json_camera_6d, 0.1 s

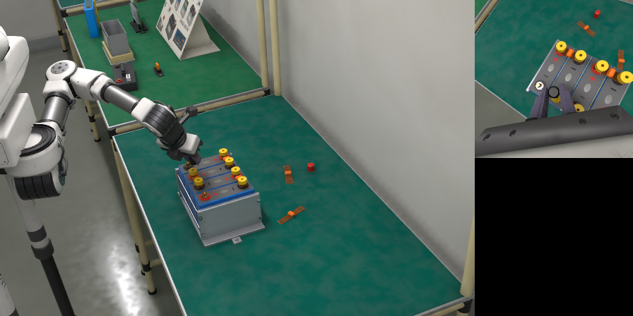R -124 0 1739, 31 42 85, 89 20 -42, 21. Base. Camera 1160, -8 -82 -57
{"arm": {"position": [-0.124, 0.000, 1.739], "rotation": [0.344, -0.887, 0.310, 0.886, 0.197, -0.419], "gripper": 0.021}, "base": [0.000, 0.000, 0.000]}

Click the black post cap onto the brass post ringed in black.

{"arm": {"position": [-0.141, -0.009, 1.766], "rotation": [0.267, -0.900, 0.344, 0.930, 0.147, -0.338], "gripper": 0.000}, "base": [0.000, 0.000, 0.000]}
